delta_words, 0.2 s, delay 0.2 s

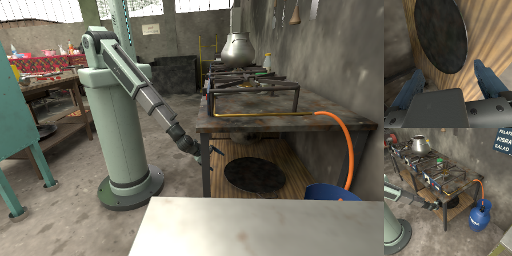R 94 584 888, 72 66 22, -62 75 -24, 91. Camera 954, -3 39 92, 100 6 0

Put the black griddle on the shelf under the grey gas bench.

R left 18 up 39 away 7 tipright 1 open 3
